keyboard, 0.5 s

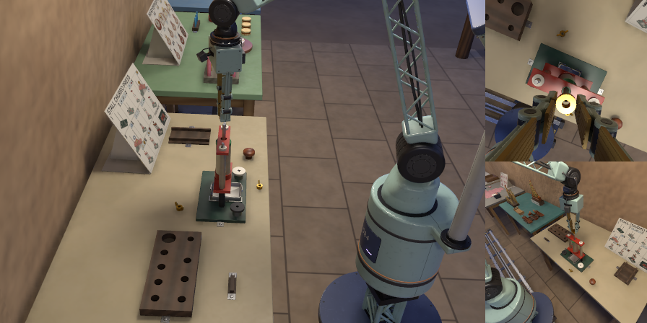R -30 829 1471, 0 100 0, -24 0 97, 31. Base. Camera 1185, 2 57 82, 100 -4 0

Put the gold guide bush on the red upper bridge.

> f16 x31
